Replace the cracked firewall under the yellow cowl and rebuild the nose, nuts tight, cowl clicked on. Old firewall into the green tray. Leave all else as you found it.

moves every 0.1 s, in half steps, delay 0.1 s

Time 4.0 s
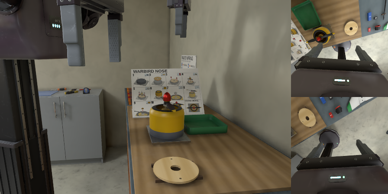C513 R481504333500600500471500404110e410410319 L529487420500600500471500404110e489408487

hold
hold
hold
hold
hold
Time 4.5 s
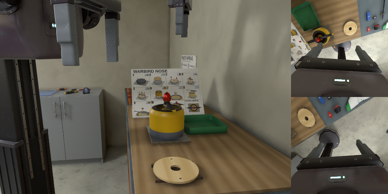C513 R480504333500600500470500405110e409410318 L529487419500600500470500405110e491408485

L498502506500514500500
L497504513500530500495
L496506520500550500500
L496508526500570500491
L495512530500588500500e487488515
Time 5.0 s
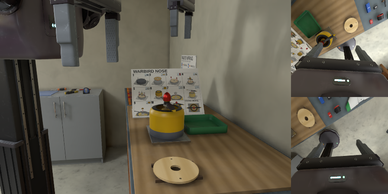C513 R480504333500600500470500405110e409410318 L529488422500600500444500417102e490407486

L495516533500598500496e483484517
L495516533500602500500e491494519
L495514533500602500496e502506525
L497516534500604500500e508512528
L497516534500604500496e503508524
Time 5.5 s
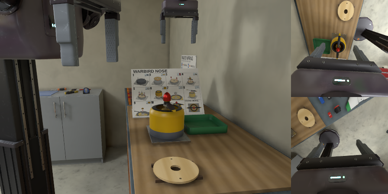C513 R480504333500600500470500405110e409410318 L528493430500600500400500497093e488405493

L494516534500604500500e503510524
L492514533500604500495e503510524
L494514532500604500500e509518526
L495514533500604500496
L495516533500604500500e503514524
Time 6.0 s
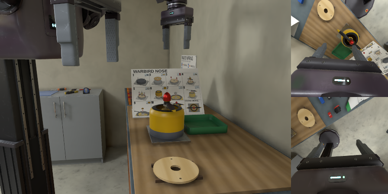C513 R480504333500600500470500405110e409410318 L527497438500600500443500582080e488409501

L495516533500604500496e502512523
L495516533500602500500e505516525
L495516533500604500496e500512524
L495516533500604500500e500512524
L494514532500604500495e500514524
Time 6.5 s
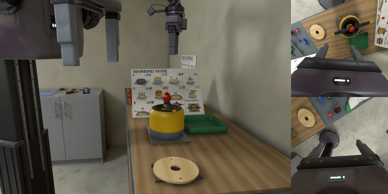C513 R480504333500600500470500405110e409410318 L526502447500600500537500593072e488412509

L494514532500604500500e497510521
L494516534500604500496e499516523
L495516533500604500500
L495518533500604500496e500518524
L494518532498604499500e500518524
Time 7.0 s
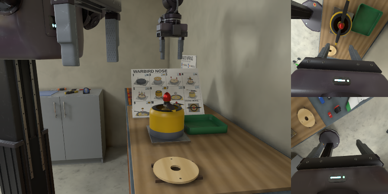C513 R480504333500600500470500405110e409410318 L525507456500600500598500520059e487415516

L494524532498604499496e500518521
L495532530501604498500e506528521
L495542530501596498500e510534516
L496554520500566500500e514534512
L496562510500532500500e523540504
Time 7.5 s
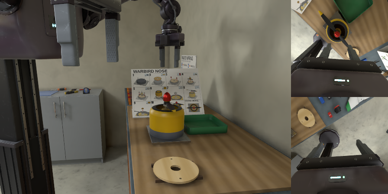C513 R480504333500600500470500405110e409410318 L525516463501600500575499434055e487422524

L496552505500512500500e521536500
L499538502
L497524500
L496516502e510514495
L497508500e508512497
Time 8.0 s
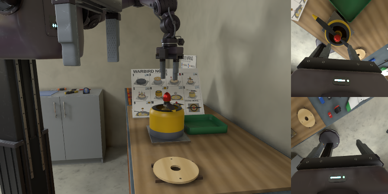C513 R480504333500600500470500405110e409410318 L524528464500600500569500427055e490430525

hold
hold
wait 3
L496498502
hold
L496498502
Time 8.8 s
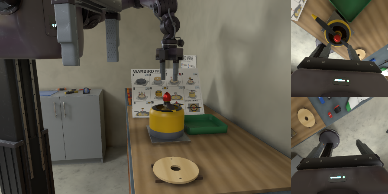C513 R480504333500600500470500405110e409410318 L524528464500600500569500428055e491431525

hold
hold
L496500505500512500500
L493502508500522500500
L491514511502530501500e503512505
L491528511502532501500e509526505
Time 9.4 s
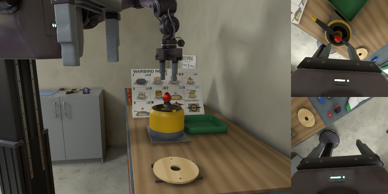C513 R480504333500600500470500405110e409410318 L524529465500600500563500422055e490431526

L495542509500520500500
L497552503
L497556500e518530492
L497552500e518536492
L497542500e514528493
